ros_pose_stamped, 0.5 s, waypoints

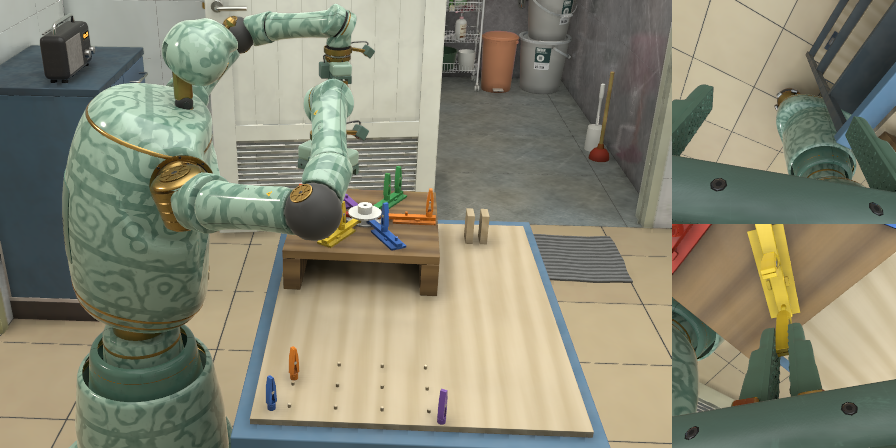R 394 -215 187, -1 0 -100, 69 -73 0, 9. L 526 298 216, -1 0 -100, 0 -100 0, 110. Base. Camera 99 -1628 864, 19 87 -44, 98 -21 1
right_pose: {position: {x: 0.3944, y: -0.2148, z: 0.1874}, orientation: {x: -0.929, y: -0.370, z: 0.005, w: 0.001}}
right_gripper: {position: 0.0091}
left_pose: {position: {x: 0.5259, y: 0.2985, z: 0.2160}, orientation: {x: -1.000, y: -0.001, z: 0.004, w: 0.001}}
left_gripper: {position: 0.1100}
base: {forward: 0.0000, left: 0.0000, turn_left: 0.000}

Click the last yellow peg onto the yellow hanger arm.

right_pose: {position: {x: 0.3954, y: -0.2132, z: 0.1801}, orientation: {x: -0.929, y: -0.370, z: 0.002, w: 0.002}}
right_gripper: {position: 0.0001}
left_pose: {position: {x: 0.5259, y: 0.2970, z: 0.2165}, orientation: {x: -1.000, y: -0.001, z: 0.004, w: 0.001}}
